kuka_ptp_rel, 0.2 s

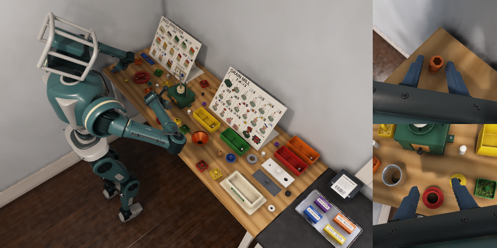R joints 61 47 -83 129 -144 73 61, 426 -106 145, 52 22 -83, 39 -92 0, 58. L joints 66 51 -98 79 -121 101 154, 399 468 42, -35 62 -70, 87 49 0, 40. Torso joints 492. Base. Camera -151 -1021 1371, 38 47 -79, 78 -63 0

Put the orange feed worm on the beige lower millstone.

R: PTP_REL {A1 -0.01, A2 0.05, A3 0.01, A4 -0.01, A5 0.01, A6 -0.07, A7 -0.03}
L: PTP_REL {A1 -0.30, A2 0.06, A3 -0.09, A4 -0.28, A5 -0.15, A6 -0.44, A7 -0.08}
